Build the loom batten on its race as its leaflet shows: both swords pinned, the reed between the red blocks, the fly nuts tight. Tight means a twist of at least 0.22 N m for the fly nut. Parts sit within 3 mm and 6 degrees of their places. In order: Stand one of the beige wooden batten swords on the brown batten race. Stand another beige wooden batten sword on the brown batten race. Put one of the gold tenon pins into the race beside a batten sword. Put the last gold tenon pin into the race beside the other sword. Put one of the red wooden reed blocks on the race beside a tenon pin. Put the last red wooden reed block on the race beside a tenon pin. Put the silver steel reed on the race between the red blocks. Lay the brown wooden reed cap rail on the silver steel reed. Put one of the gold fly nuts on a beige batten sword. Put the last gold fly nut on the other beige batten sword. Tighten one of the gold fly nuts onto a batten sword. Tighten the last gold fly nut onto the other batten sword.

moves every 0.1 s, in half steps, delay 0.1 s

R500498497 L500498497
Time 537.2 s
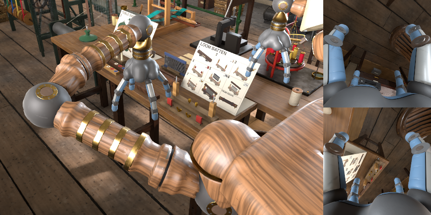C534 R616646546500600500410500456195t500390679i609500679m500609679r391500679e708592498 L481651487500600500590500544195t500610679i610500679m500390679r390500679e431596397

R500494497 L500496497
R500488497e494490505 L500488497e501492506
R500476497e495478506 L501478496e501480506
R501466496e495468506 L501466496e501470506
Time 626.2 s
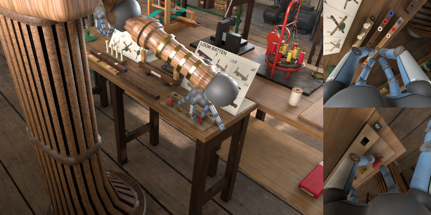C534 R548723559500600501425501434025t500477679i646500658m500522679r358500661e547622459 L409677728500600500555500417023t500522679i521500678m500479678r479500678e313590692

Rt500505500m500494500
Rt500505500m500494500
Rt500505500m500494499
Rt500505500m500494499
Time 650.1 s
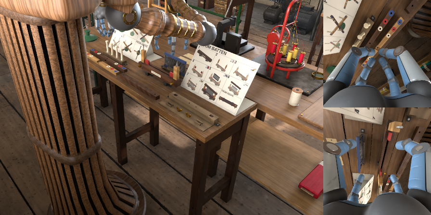C534 R514680681498600499400498501145t500415679i578500679m500580679r422500679e546621582 L409677728500600500555500417023t500522679i521500678m500479678r479500678e312590692

R509500532501554498500t500509500i488500500m500489500r511500500
R512502531501552498500t500509500i488500500m500489500r512500500
R510504530501552498500t500509500i488500500m500488500r512500500
R510506527501552498500t500509500i488500500m500488500r512500500
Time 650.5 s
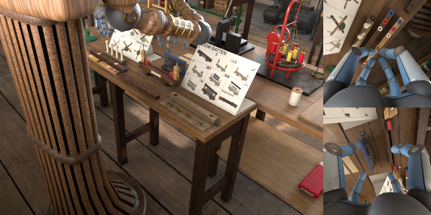C534 R517680687499600499407499536123t500425679i565500679m500568679r434500679e542622586 L409677728500600500555500417023t500522679i521500678m500479678r479500678e312590692

R508508526501552498500t500511500i488500500m500487500r513500500e477496528
R509510524501554498500t500512500i487500500m500487500r513500500
R511514523501554498500t500513500i487500500m500487500r513500500
R507520520501552498500t500513499i487500499m500487499r513500499
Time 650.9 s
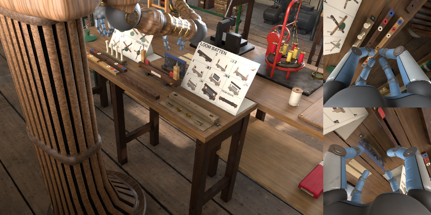C534 R519683695499600499433500574090t500440679i548500679m500551679r451500679e536623592 L409677728500600500555500417023t500522679i521500678m500479678r479500678e312590692

R507522518501552498500t500513499i487500499m500486499r513500499
R508526516501554498500t500513500i490500500m500487500r507500500
R508530513500554500500t500512500i496500500m500495500r505500500e475506517
R507530510500550500500t500512500i497500500m500495500r504500500e478504516
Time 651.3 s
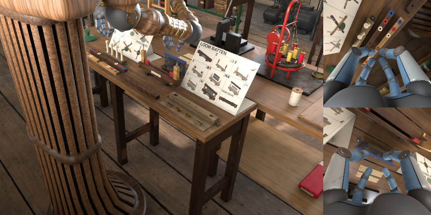C534 R520688699500600499463500593061t500455679i535500679m500536679r464500679e532625595 L409677728500600500555500417023t500522679i521500678m500479678r479500678e312590692

R506526509501544498500t500504498i492500497m500492497r508500497e479506515
R505522506501538498500t500501500i499500500m500499500r501500500
R503514502503526500500t500501500i501500500m500499500r501500500
R503510500503516500500t500512496i487500494m500486494r514500494
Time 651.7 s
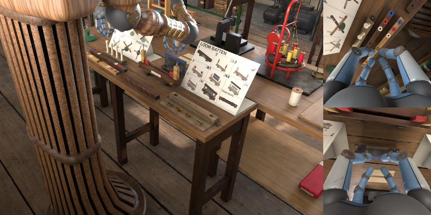C534 R522694702500600499497501600046t500464678i530500677m500530678r470500678e529626597 L409677728500600500555500417023t500522679i521500678m500479678r479500678e312590692

R501504498500508500500t500500501i501500501m500501501r499500501
R500500497500504500500t500499501i502500501m500501501r499500501
Rt500497502i507500503m500508503r492500503
hold
